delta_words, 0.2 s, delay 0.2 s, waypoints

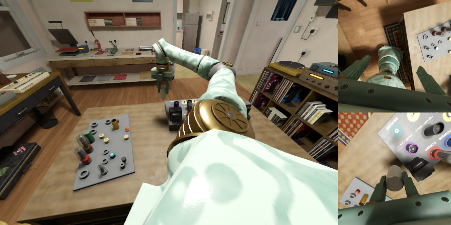R -33 337 615, -1 100 1, 94 1 -34, 35. L -346 170 21, 0 100 0, 31 0 95, 110. Base. Head -72 39. Camera 547, 0 63 78, 100 0 0

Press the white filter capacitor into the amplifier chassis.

R right 53 up 1 away 4 ccw 1 close 35 L right 1 tipaway 0 B500500500
